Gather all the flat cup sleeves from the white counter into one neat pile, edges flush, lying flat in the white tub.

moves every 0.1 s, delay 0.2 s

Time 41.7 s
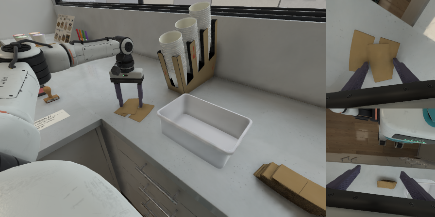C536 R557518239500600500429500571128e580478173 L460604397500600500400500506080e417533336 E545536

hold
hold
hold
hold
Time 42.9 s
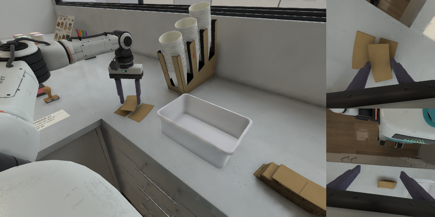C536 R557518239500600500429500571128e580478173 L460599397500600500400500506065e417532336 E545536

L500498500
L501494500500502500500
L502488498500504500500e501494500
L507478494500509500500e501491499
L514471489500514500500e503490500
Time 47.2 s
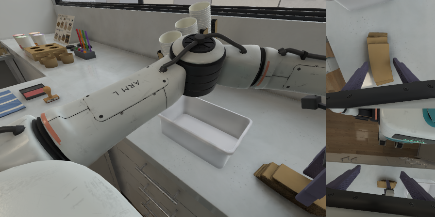C536 R557518239500600500429500571128e580478173 L584595297500600500571500570080e511525313 E545536

L486474513500488500500
L475473522500483500500
L466474531500481501500e466480524
L460478537500480501500e460482526
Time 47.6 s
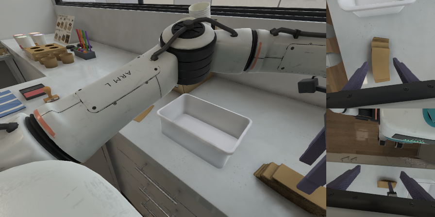C536 R557518239500600500429500571128e580478173 L580585301500600500560500580080e507520316 E545536

L457483538500480501500e458488526
L456487539499481501500e456492524
L456490540499482501500e455495521
L456492540500482501500e456498518
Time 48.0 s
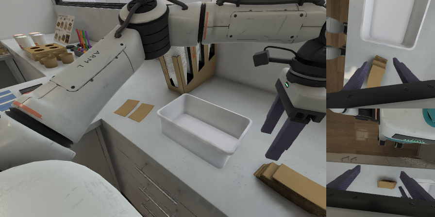C536 R557518239500600500429500571128e580478173 L562576318500600500533500594080e490513327 E545536

L456493540500482501500e457501515
L456495540500483501500e457501511
L456496540500483501500e459502508
L456497540500483501500e461505507
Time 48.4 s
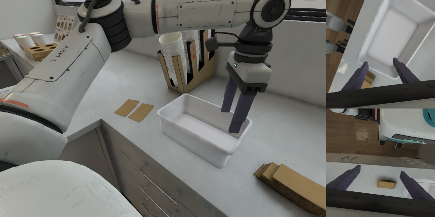C536 R557518239500600500429500571128e580478173 L542572336500600500506500600080e469512336 E545536

L455499540500483501500e463507505
L456500541501483501500e465507502
L456501541501483501500e469508501
L456501540500483500500e470508500
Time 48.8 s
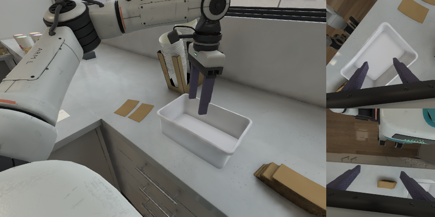C536 R557518239500600500429500571128e580478173 L522571354500600499479501598080e451514339 E545536

L455503540500482500500e473508499
L455505540500482501500e477508498
L456506540501483501500
L457507540501483501500
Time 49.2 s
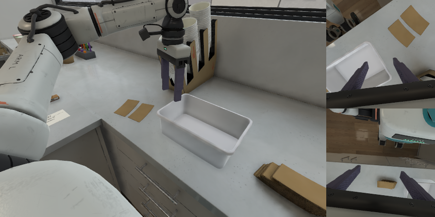C536 R557518239500600500429500571128e580478173 L502573372501600499453501588080e437518339 E545536

L456510540500482501500
L457512540500481501500
L458515539501481501500e497504500
L460519537501480500500
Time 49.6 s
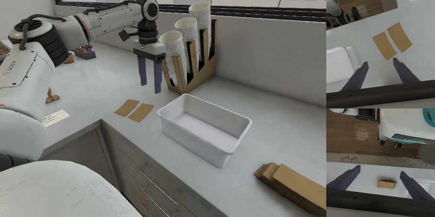C536 R557518239500600500429500571128e580478173 L482576390500600499431501572080e430522339 E545536

L463522534501480500500
L472526526501483501500
L482527518502486501500
L492522510502490501500
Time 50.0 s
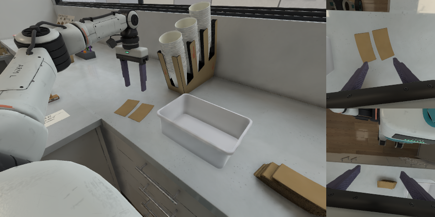C536 R557518239500600500429500571128e580478173 L465585405500600498412501548080e430526340 E545536

L497515504501495500500
L500507501
hold
L501500500
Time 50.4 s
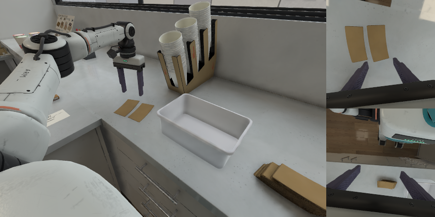C536 R557518239500600500429500571128e580478173 L461594409500600500407500536080e431529341 E545536

hold
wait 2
L501502503500500500495
L502505507
L503510511
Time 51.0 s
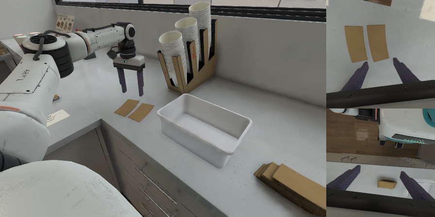C536 R557518239500600500429500571128e580478173 L461594409500600500407500537080e431530341 E545536

L503514512
L501517509
L500516506
L500512503
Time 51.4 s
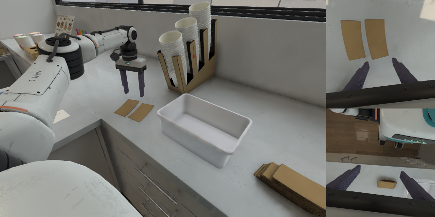C536 R557518239500600500429500571128e580478173 L462598413500600500407500537075e438532342 E545536

L501509501
L500506500
L499502499
L497502495
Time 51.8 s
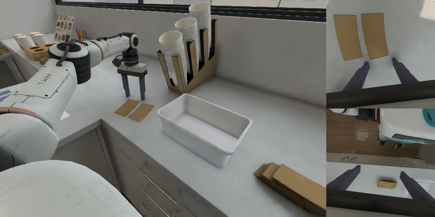C536 R557518239500600500429500571128e580478173 L463604415500600500407500537075e440535343 E545536

L495502490
L493502484e474494494
L492502481
L492502480
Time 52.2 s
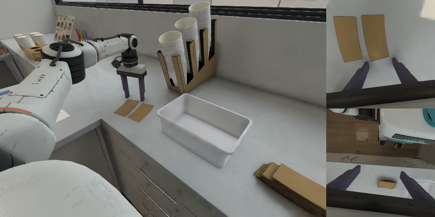C536 R557518239500600500429500571128e579478173 L462604413500600501407500537075e435534342 E545536

L492502481
L494502486
L496503491
L498503495
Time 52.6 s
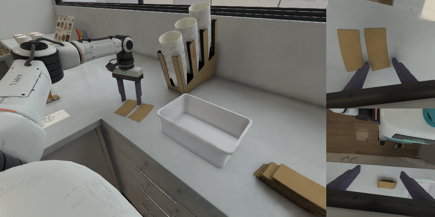C536 R557518239500600500429500571128e580478173 L459604405500600500407500537075e423533339 E545536

L498503497499500501487
hold
L499503498
hold
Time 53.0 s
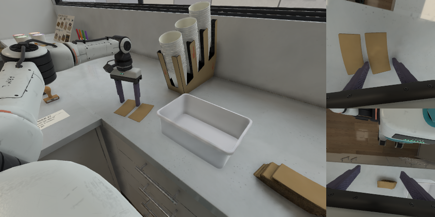C536 R557518239500600500429500571128e580478173 L458604403500600501407500536075e420533337 E545536

hold
hold
L499502500
L499499500
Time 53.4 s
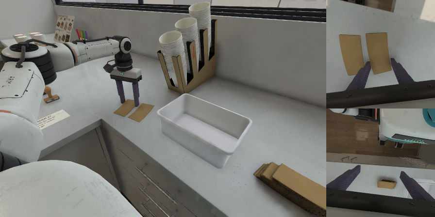C536 R557518239500600500429500571128e580478173 L458604402500600500407500536065e420533337 E545536

L499496501
L500489501
L501485500
L501490500
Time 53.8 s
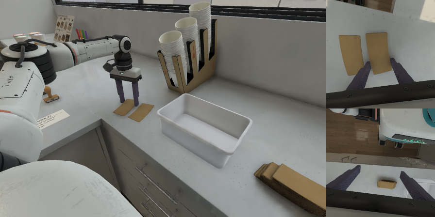C536 R557518239500600500429500571128e580478173 L457603402499600500407500537065e420533337 E545536

hold
L500500501
hold
L500499500
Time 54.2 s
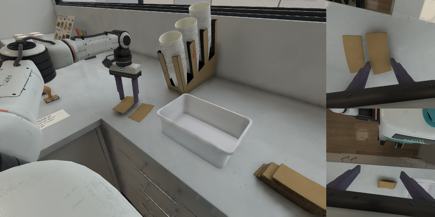C536 R557518239500600500429500571128e580478173 L458600402499600500407500537065e420532337 E545536

L501494499500502500500
L502487498500504500500
L507479494500507500500
L514472488500511500500
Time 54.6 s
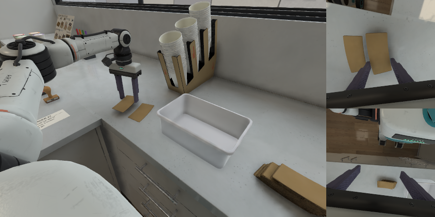C536 R557518239500600500429500571128e580478173 L458598402499600500408500539065e420532337 E545536

L525470480499515500500
L534471472499518500500e505487500
L540474467499519500500
L542478464499519500500
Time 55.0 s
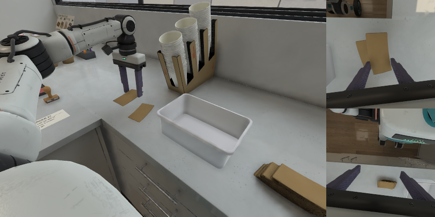C536 R557518239500600500429500571128e580478173 L467585395500600500417500556065e420529337 E545536

L544483463499518500500
L546486462499517499500
L546489462499517499500e518487503
L546490462499518500500e523485503
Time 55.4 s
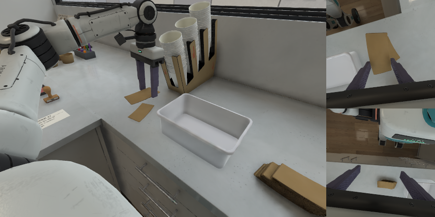C536 R557518239500600500429500571128e580478173 L486576379499600500436499577065e424524337 E545536

L546492462499517500500e526487503
L546495461499517499500e529489503
L546495462500517499500e532489502
L546496462500517499500e536489501
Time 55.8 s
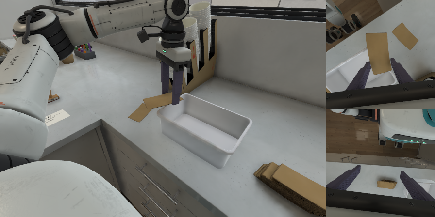C536 R557518239500600500429500571128e580478173 L503573364499600500456499590065e435519339 E545536

L547498461499516499500e538490499
L547499462499516500500e541492497
L546500462500517500500e543493494
L546502462500517499500e543496492
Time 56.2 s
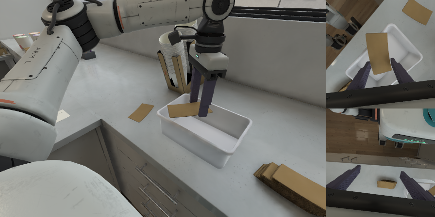C536 R557518239500600500429500571128e580478173 L524571346499600500481500598065e451514339 E545536

L546502462499517499500e544497489
L546504462499517499500e545498486
L546506462500517499500e545501483
L546507461500517499500e546503479
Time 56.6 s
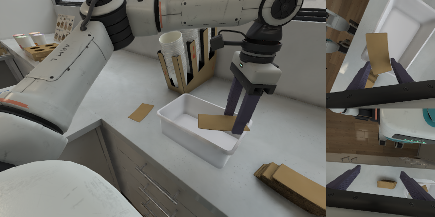C536 R557518239500600500429500571128e580478173 L548572327499600499511501599065e471511335 E545536

L546509462500518499500e546506476
L546512463500518499500e544510473
L545516463500519499500e543512469
L543519465500520499500e540514466
